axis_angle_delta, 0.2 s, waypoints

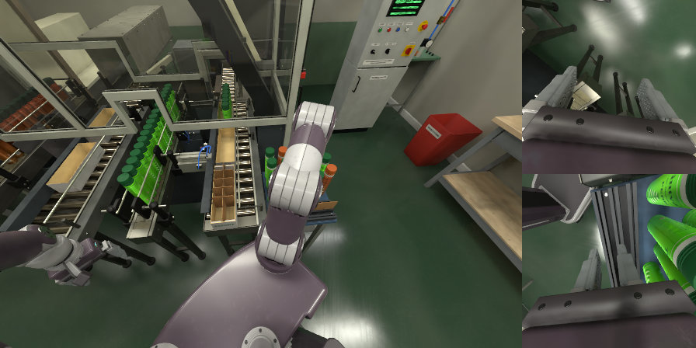R 188 -453 190, -5 14 -99, 77 -62 -13, 28. L 411 213 309, 0 0 -100, 0 100 0, 94. Base. Head -45 52. Camera -5 -54 907, 44 -43 -79, -71 -71 0

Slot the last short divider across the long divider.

right position: -3.6 -4.3 -0.8; rotation: -0.97 0.23 0.00 1.8
left position: 0.0 0.0 0.0; rotation: 0.30 -0.95 0.02 0.1
base: 0.0 0.0 0.0
